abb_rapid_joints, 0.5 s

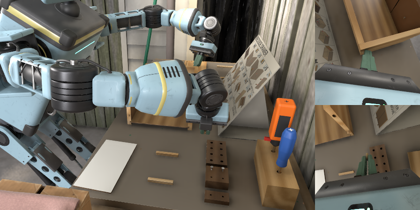R joints 129 39 -105 69 -54 69 -67, 635 -215 108, 1 48 -88, 100 -1 1, 6. L joints 128 41 -102 66 135 -89 83, 576 244 139, -29 -53 -80, -88 48 -1, 0. Torso joints 346. Base. Camera 618 -916 551, -16 87 -46, 98 18 0
T_ROB_R: MoveAbsJ [128.6,38.8,-104.8,69.0,-54.4,69.3,-67.4], vmax, fine, tool0;
T_ROB_R: g_MoveTo 6.2;
T_ROB_L: MoveAbsJ [128.4,41.3,-101.9,65.8,134.7,-89.5,83.0], vmax, fine, tool0;
T_ROB_L: g_MoveTo 0.0;
Set_torso [345.8];
Set_base [0.0,0.0,0.0];

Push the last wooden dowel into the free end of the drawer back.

T_ROB_R: MoveAbsJ [114.1,49.2,-91.1,78.5,-31.2,60.1,-82.1], vmax, fine, tool0;
T_ROB_R: g_MoveTo 0.1;
T_ROB_L: MoveAbsJ [128.3,41.2,-101.8,65.9,134.8,-89.3,83.0], vmax, fine, tool0;
